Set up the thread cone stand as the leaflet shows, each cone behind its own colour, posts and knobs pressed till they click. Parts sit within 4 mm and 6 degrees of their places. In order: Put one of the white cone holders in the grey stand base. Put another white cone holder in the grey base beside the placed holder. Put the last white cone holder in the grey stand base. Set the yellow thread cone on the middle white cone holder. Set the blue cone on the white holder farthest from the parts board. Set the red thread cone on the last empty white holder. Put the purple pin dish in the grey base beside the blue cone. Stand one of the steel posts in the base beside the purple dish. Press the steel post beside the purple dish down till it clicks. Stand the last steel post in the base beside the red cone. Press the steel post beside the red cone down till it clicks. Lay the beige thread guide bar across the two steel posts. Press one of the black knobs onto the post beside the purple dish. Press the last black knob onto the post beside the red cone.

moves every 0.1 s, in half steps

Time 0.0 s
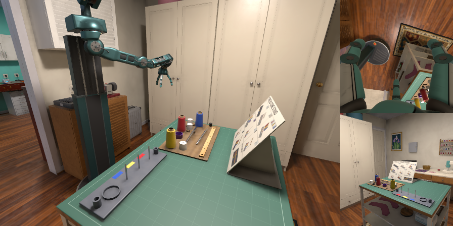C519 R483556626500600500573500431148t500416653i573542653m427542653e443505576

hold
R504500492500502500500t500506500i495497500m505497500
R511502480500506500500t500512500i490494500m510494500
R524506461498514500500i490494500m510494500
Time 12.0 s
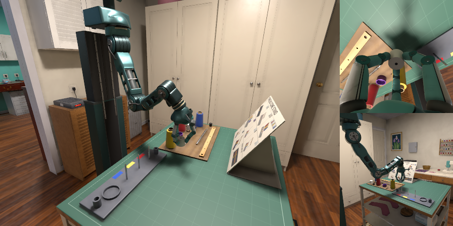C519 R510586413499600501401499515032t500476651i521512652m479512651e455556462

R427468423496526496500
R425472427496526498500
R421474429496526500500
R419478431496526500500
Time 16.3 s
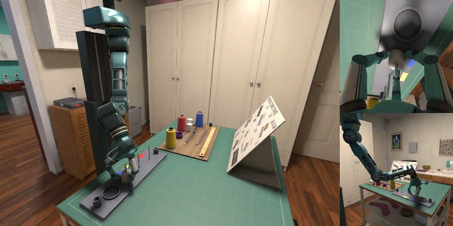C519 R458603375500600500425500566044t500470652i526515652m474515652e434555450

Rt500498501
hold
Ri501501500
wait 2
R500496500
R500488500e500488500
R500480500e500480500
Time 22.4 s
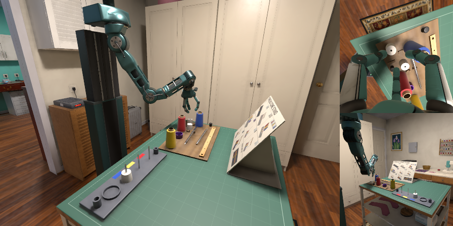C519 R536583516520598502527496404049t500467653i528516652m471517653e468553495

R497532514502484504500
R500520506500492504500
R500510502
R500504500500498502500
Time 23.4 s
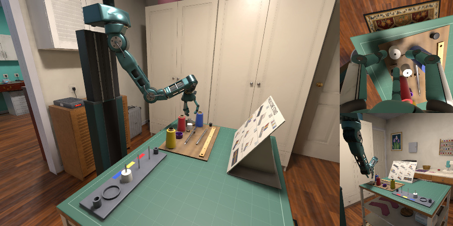C519 R535589518517599504536498407049t500467653i528516652m471517653e469552495

R502532498495500516500
R502552498495500520500
R502562498495500520500
R502552500495500516500
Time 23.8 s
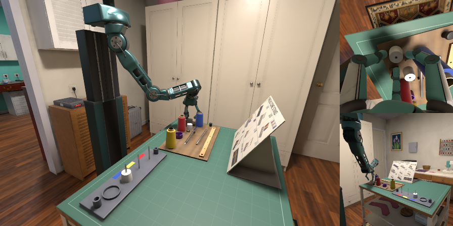C519 R535598517504600501536499407049t500467653i528516652m471517653e474550496

R500536500498500508500
R500518500
hold
R500500500500500500500
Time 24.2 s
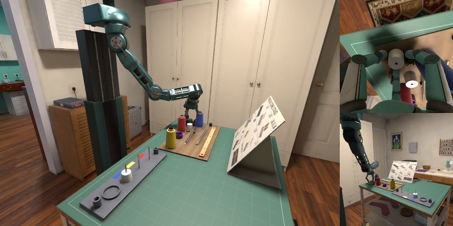C519 R535603517500600500536500407049t500467653i528516652m471517653e476548496

Rt500504500i498499501m503499500
R500500500t500509500i494496501m507496500
Rt500512500i490494500m510494500
Rt500503499i496498499m504498499
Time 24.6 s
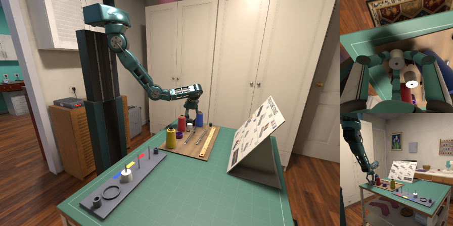C519 R535603517500600500536500407035t500475653i523513653m477513653e476548496

Rt500507497i491495496m509495496
Rt500511495i486492493m515492493
Rt500513494i484491492m516490492
Rt500512495
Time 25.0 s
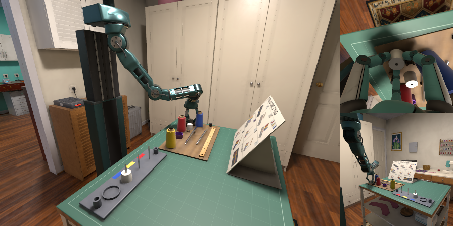C519 R535603517500600500536500407033t500476652i522513652m479512652e476548496

hold
hold
R500488500500502500500
R500474502500504498500
R496454504502510496500
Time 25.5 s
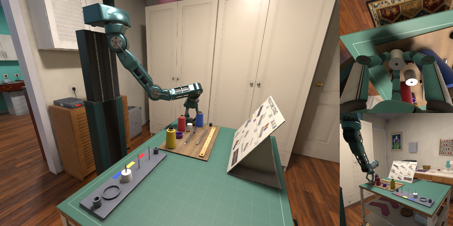C519 R535601517501600500535500406032t500476652i522512652m479512652e476549496

R490438504504516494500
R480424501506524494500
R474420497506530492500
R475430479504534492500
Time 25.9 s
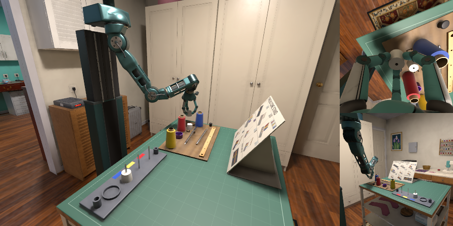C519 R532586518506600503519502402032t500476652i522512652m479512652e470552495

R484446457504536496500
R497466430502538498500
R506480412498538500500
R508488400496538502500
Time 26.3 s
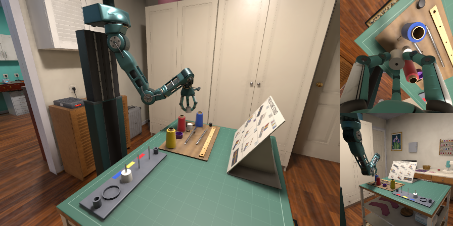C519 R530577505509600502492503400032t500476652i522512652m479512652e467554490

R504488398496538502500
R498488398496538502500
R492490400496538502500
R488490401496538502500
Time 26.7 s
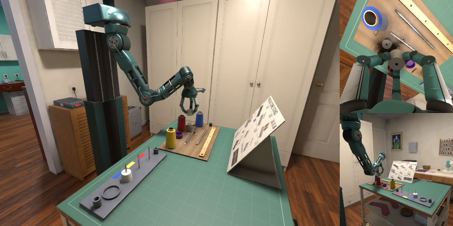C519 R530575483508600498465500406032t500476652i522512652m479512652e466554482

R484490403498538502500
R480488403498538502500
R474488405498538502500
R468488407496538502500
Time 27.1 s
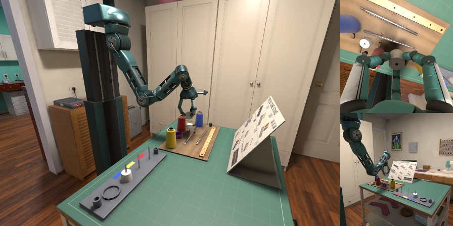C519 R526573463505600495441499419032t500476652i522512652m479512652e464553475

R464488410496538502500
R459490412498538502500
R455490414498538500500
R451488418498538500500
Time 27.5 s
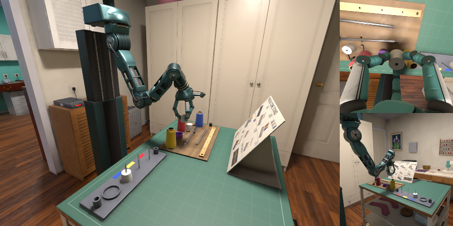C519 R517571444503600493421498439032t500476652i522512652m479512652e460553469

R449488422498538502500
R445488424498538502500
R441490426498538502500
R437490429500538500500
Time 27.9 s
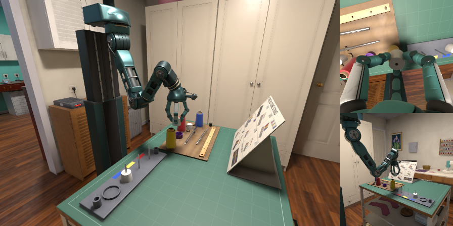C519 R505568428500600492407497463032t500476652i522512652m479512652e455553463

R437490433500538500500
R438492437500538500500
R440496442500538500500
R446504446502536500500
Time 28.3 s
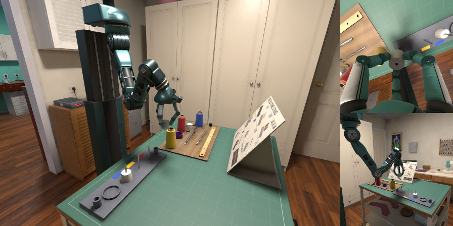C519 R494567416499600493401498487032t500476652i522512652m479512652e449553458

R452510450502536500500
R458516452504538498500
R458518452504538498500
R456518452504538498500
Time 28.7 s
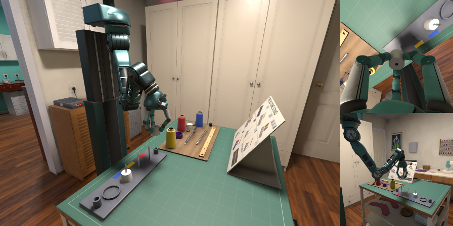C519 R482570404498600497401499517032t500476652i522512652m479512652e444553456

R454520454502536498500
R452520456502536498500
R450522458502536498500
R455524464502532498500
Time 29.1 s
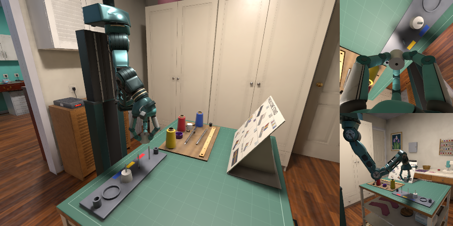C519 R472574395499600500410499543032t500476652i522512652m479512652e440554454

R463526473500524498500
R477522483500514500500
R488516492500508500500
R496510498
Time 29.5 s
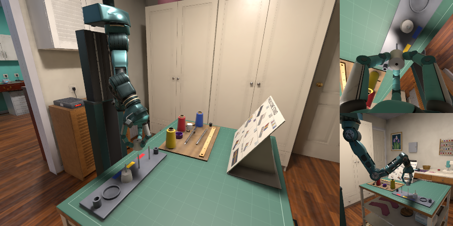C519 R467578391500600500415500553032t500476652i522512652m479512652e437554455

R500506500
hold
R500500500
hold
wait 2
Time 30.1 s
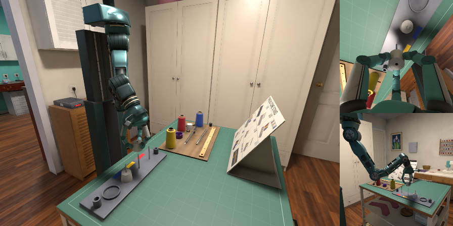C519 R467579391500600500416500554032t500476652i522512652m479512652e437555455

R500518500
R500534498
R500538500
R500532500
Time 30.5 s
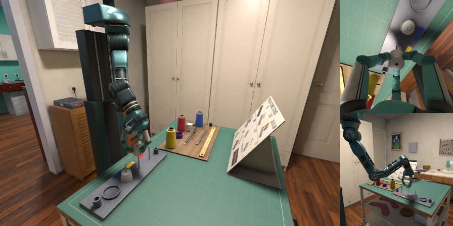C519 R467585391500600500416500554032t500476652i522512652m479512652e436556457

R500540500
R500552500i486491494m516490493
R500560500
R500560500
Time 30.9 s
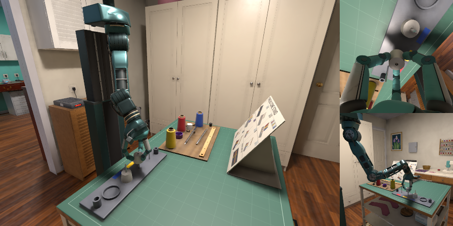C519 R467595391500600501416500554032t500476652i522513652m479512652e435557461

R500548500
R500534500
hold
R500504500t500511496i485490493m516490492
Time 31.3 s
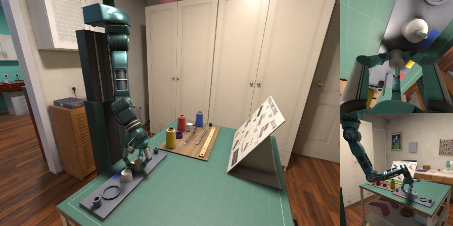C519 R467602391500600501416500554032t500476652i522513652m479512652e435558462

R500500500
hold
Rt500509497i489493495m512492494
Rt500503499i496498499m504497499
Rt500499500i501500500m499500500
Rt500499500i501501500m499501500
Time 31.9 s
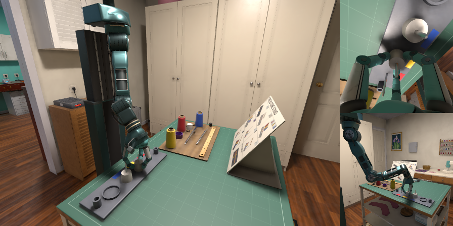C519 R467602391500600500416500554036t500475652i523513652m477513652e435558463

Rt500498500i501501500m499501500
Rt500498500i502501500m498501500
Rt500495500i504502500m496503500
Rt500495500i504502500
Rt500496500
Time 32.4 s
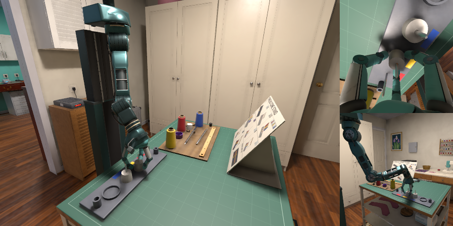C519 R467602391500600500416500554045t500469652i527515652m473515652e435558463

Rm498501500
R500498500t500499500
R500488500
R502474500
R506452498
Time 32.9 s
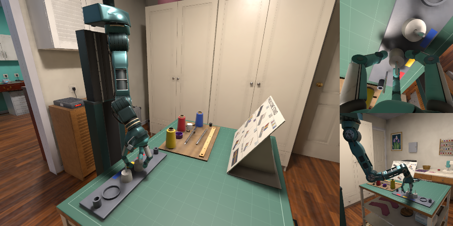C519 R467600391500600500416500554047t500468652i528516652m472516652e435558462

R512434500500496500500
R524420503500492500500
R536414505500488500500t500499500i501501500m499501500
R549418514502482500500
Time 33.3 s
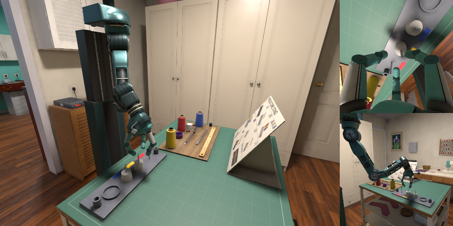C519 R471584391500600500413500550048t500468652i528516652m472516652e438555457

R561430522502478500500
R573450535500474500500t500499500
R578466547500472500500
R580484557502470500500
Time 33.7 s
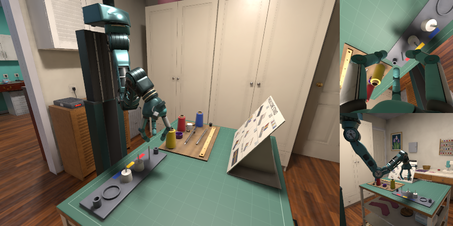C519 R486573398500600500406500533050t500467652i529517653m471517652e446552454

R581494565502468500500
R579502573500466500500
R577502577500466500500
R573502581500466500500
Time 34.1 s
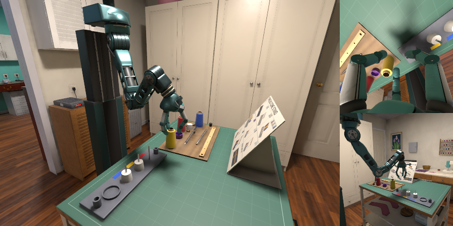C519 R500572411499600500401499513050t500467652i529517653m471517652e453552458

R569500583500466500500
R563502587502466498500
R558502590502466498500
R552500592500466500500
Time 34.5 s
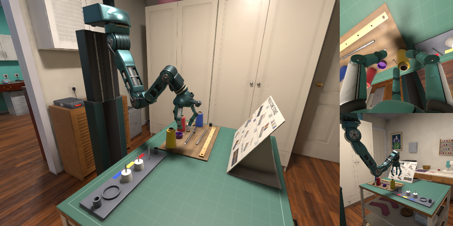C519 R516573431499600500401499485050t500467652i529517653m471517652e459552464

R550500596500466500500
R544500598502466498500
R540500600502466498500
R534500601500464500500
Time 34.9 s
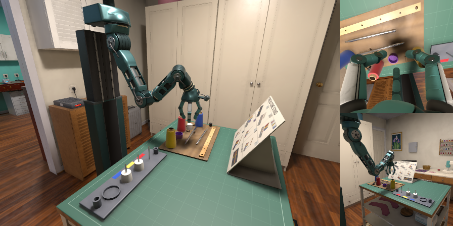C519 R526573451500600500408500461050t500467652i529517653m471517652e463553472

R528502605500464500500
R522502605502466500500
R516502607502466498500
R510502604502466498500
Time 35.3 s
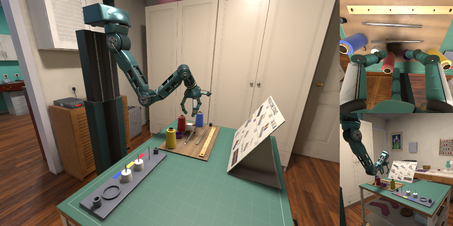C519 R531573470500600499419499441050t500467652i529517653m471517652e466553480

R506506600500466500500
R505522586500468500500
R501540568502472500500
R500554542502480500500
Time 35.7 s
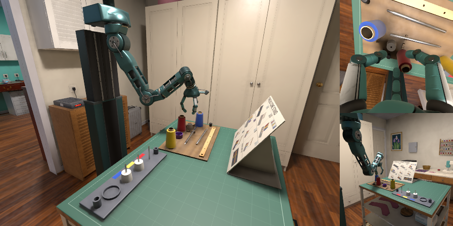C519 R532577492500600499437499422050t500467652i529517652m471517652e466554487

R499560522502488500500
R500550508502494500500
R498534502
R500516500
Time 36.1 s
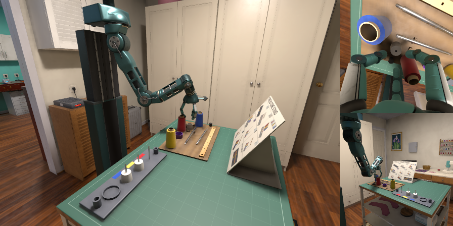C519 R532588495500600500442500418050t500467652i529517652m471517652e462556488

R500506500
R500502500
hold
hold
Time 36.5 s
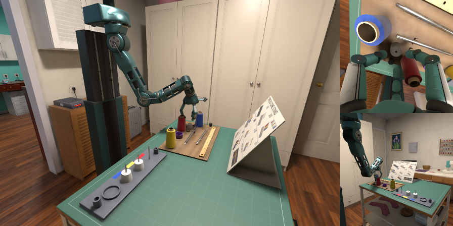C519 R532589495500600500442500419050t500467652i529517652m471517652e461556488

R500500500500498500500
hold
hold
R500520500
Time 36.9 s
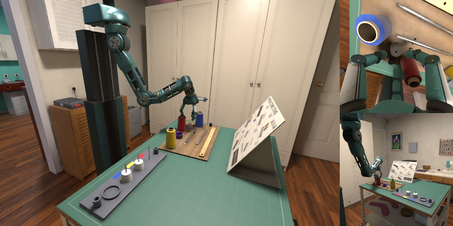C519 R532589495500600500443500418050t500467652i529517653m471517652e462556488

R500542500
R500556500
R500556500
R500546500
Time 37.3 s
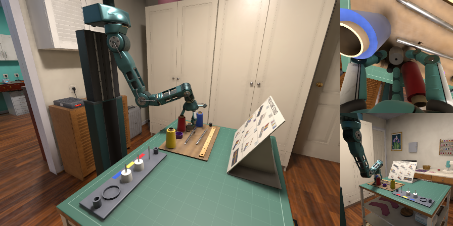C519 R532600495499600500443500418050t500467652i529517652m471517652e459558489

R500532500
R500516500
hold
hold
Rt500502500i498499500m502499500
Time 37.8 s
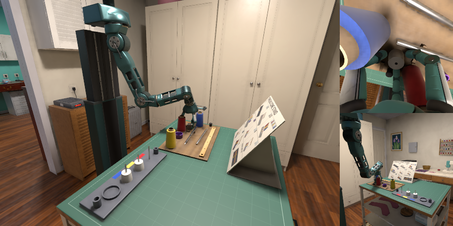C519 R532603495500600500443500418050t500467652i529517653m471517652e458558489

Rt500508500i493496500m507496500
Rt500512500i490494500m510494500
Rt500501500i498499500m502499500
Rt500505498i492496497m508496497
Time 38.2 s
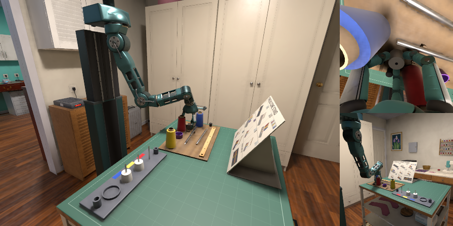C519 R532603495500600500443500418037t500473653i523513653m477513653e458558489

Rt500509496i487492494m513493494
Rt500514495i483490492m517490492
hold
hold
R500488500
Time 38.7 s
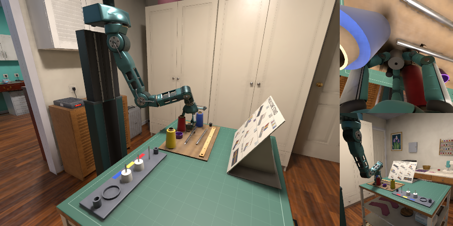C519 R532603495500600500443500418032t500475652i521512652m479512652e458558489

R500474500
R498450502
R494428504
R488410504502500500500
